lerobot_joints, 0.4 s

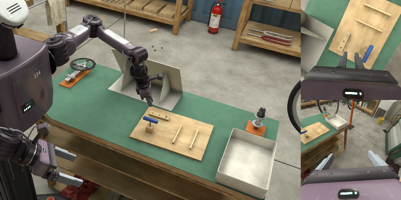R joints 7 80 26 140 -67 3 -85, 451 -211 1260, 66 45 -59, 67 -72 20, 110. L joints 97 96 -109 111 -67 -21 -56, 406 503 995, 27 22 -94, 38 -92 -11, 23. Torso joints 826. Base. Camera 843 -698 1992, -27 74 -61, 92 39 7
{"right_j1.pos": 6.9, "right_j2.pos": 80.0, "right_j3.pos": 26.1, "right_j4.pos": 139.6, "right_j5.pos": -67.4, "right_j6.pos": 3.3, "right_j7.pos": -85.5, "right_grip.pos": 100, "left_j1.pos": 97.3, "left_j2.pos": 95.9, "left_j3.pos": -108.8, "left_j4.pos": 111.3, "left_j5.pos": -66.9, "left_j6.pos": -21.1, "left_j7.pos": -56.4, "left_grip.pos": 21, "t1.pos": 826.1, "forward.pos": 0.0, "left.pos": 0.0, "turn_left.pos": 0.0}

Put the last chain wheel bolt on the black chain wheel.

{"right_j1.pos": 7.0, "right_j2.pos": 80.4, "right_j3.pos": 25.7, "right_j4.pos": 139.4, "right_j5.pos": -66.9, "right_j6.pos": 3.3, "right_j7.pos": -85.5, "right_grip.pos": 100, "left_j1.pos": 95.6, "left_j2.pos": 88.3, "left_j3.pos": -109.7, "left_j4.pos": 97.7, "left_j5.pos": -65.3, "left_j6.pos": -13.4, "left_j7.pos": -50.0, "left_grip.pos": 21, "t1.pos": 826.1, "forward.pos": 0.0, "left.pos": 0.0, "turn_left.pos": 0.0}
